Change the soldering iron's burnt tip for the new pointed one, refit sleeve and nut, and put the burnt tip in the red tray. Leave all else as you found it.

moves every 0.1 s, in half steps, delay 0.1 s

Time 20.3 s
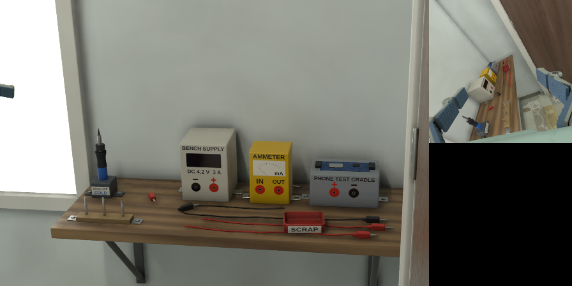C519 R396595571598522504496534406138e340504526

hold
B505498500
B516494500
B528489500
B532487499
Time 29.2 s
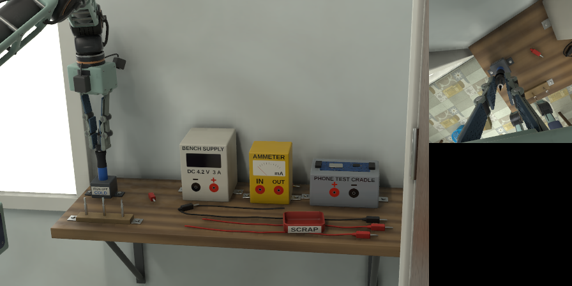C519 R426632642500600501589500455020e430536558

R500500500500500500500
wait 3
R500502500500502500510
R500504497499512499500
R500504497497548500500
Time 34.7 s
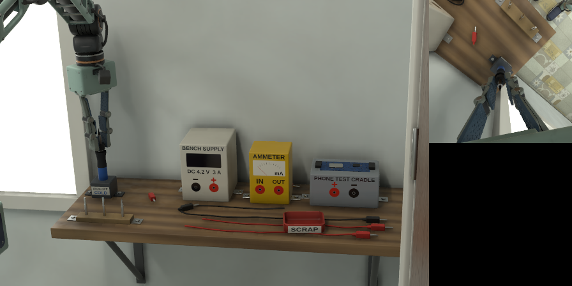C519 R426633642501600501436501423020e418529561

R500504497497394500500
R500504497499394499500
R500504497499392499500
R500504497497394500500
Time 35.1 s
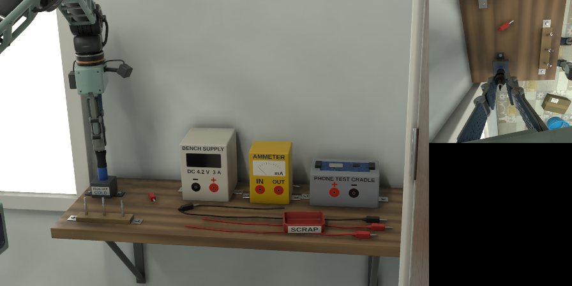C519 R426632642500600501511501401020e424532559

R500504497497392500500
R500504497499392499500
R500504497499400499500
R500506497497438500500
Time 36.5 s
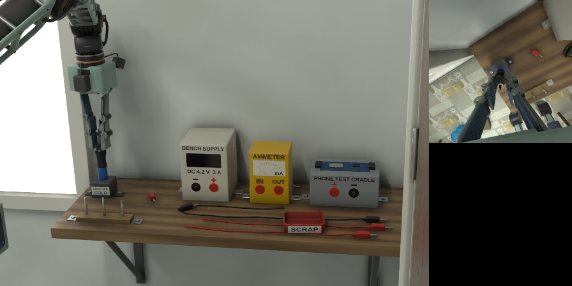C519 R426632642500600501589500455020e429535558

R499504499499548501500
R500502500500586500500
R500498500500602500500
R500500500501604501500
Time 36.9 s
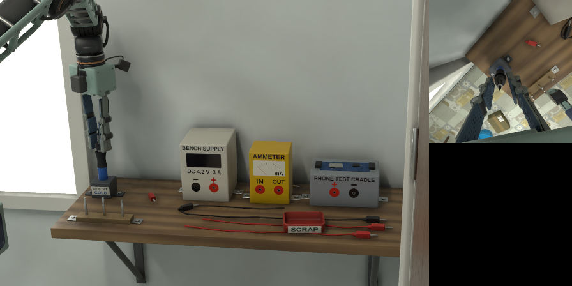C519 R426633642500600500568500427030e427534559

R500500500503604500500
R501498499501606499500
R499498501500604500500
R501500501501606501500
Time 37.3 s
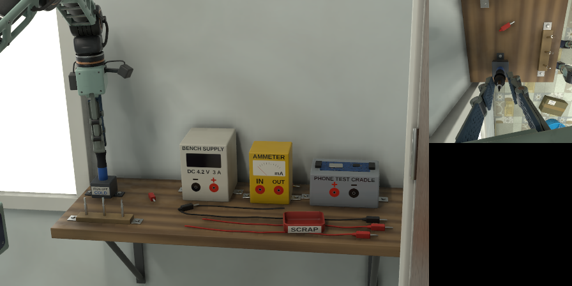C519 R426633641501600500496500400030e422531560

R500500500501606501500
R500500500501606501500
R500500503501606501500
R500500500500604500500
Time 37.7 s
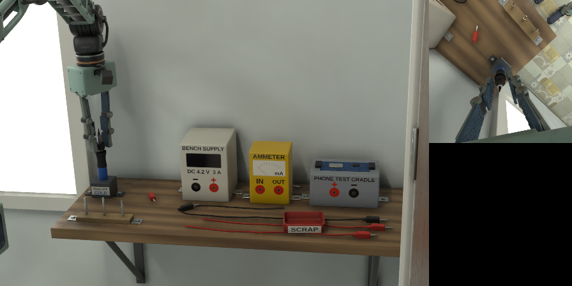C519 R426633642500600500425500433030e417529561

R500498500500604500500e480494502
R500498500503606500500
R500500500501604501500
R499500499501604501500
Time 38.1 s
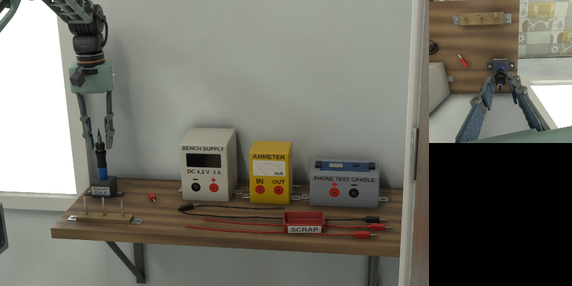C519 R426633642501600500400500507030e413528562

R500500500501604501500
R500500500500606500500
R501500501500604500500
R499500501503606500500
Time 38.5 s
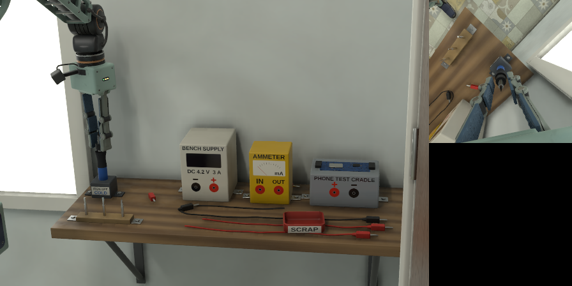C519 R426633642500600500435500576030e407528564

R500500500503606500500
R500500500501604501500
R500500500501604501500
R500500500501606501500
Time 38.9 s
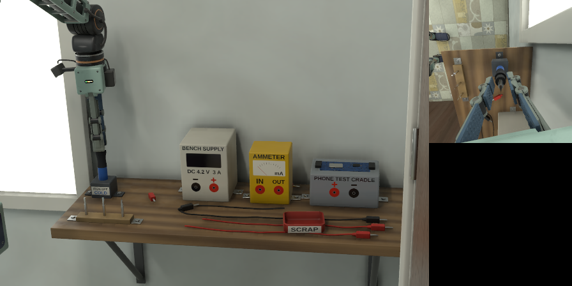C519 R426633642500600500509500600030e402528565

R499500499501606501500
R500500500501598499500
R500500500500562500500
R500500500500524500482
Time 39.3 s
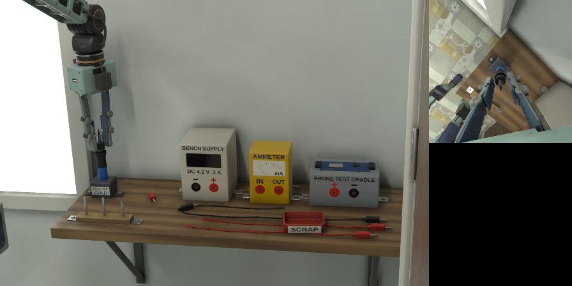C519 R426633642501600500580500560030e396529567

R501500499500508500500
R500500500500496500500
R500500500500456500500
R500500500499416499500
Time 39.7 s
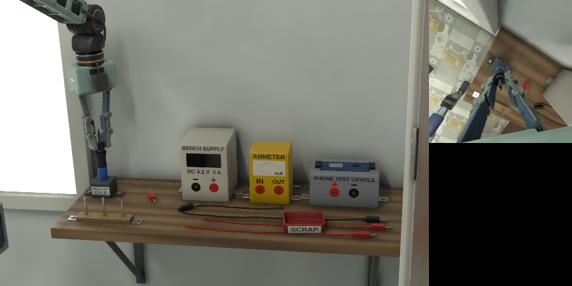C519 R426633642500600500583500556020e396529567

R500500500499396499500
R500500500499392499500
R500500500499394499500
R500500500497394500500
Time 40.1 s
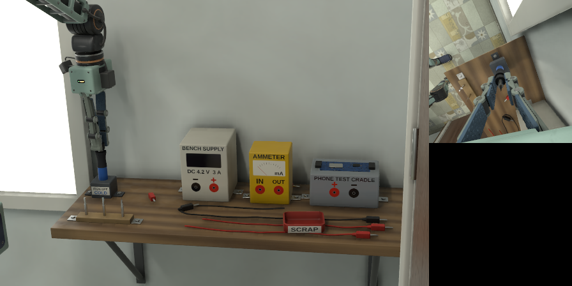C519 R426633642501600500526500597020e400528566

R500500500497394500500e534500492
R500502500497394500500
R500502500497394500500
R500502500497394500500
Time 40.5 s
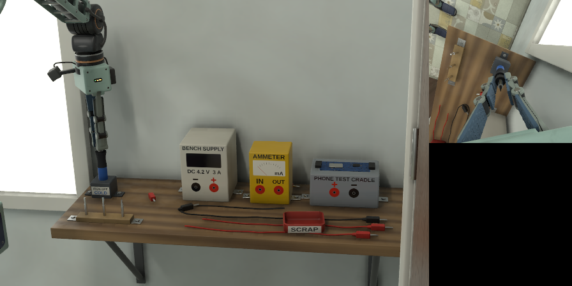C519 R426633642501600500448500586020e406527564

R501502499499394499500
R501502499499394499500
R500502500499394499500
R500502500497396500500
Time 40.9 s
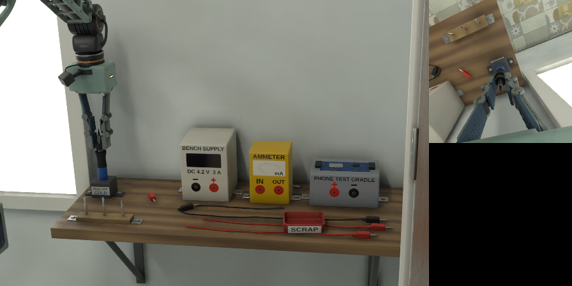C519 R426632642500600501401500512020e413528562

R500502500497394497500
R499502499499394499500
R500502497499392499500
R500504497499394499500
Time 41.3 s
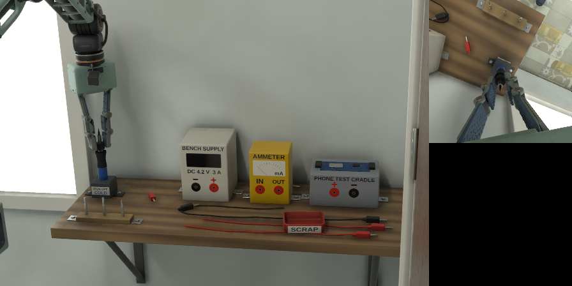C519 R426632642500600500417500445020e417529561

R500504497499396499500
R500504497499394499500
R500504497497392500500
R500504497497394500500
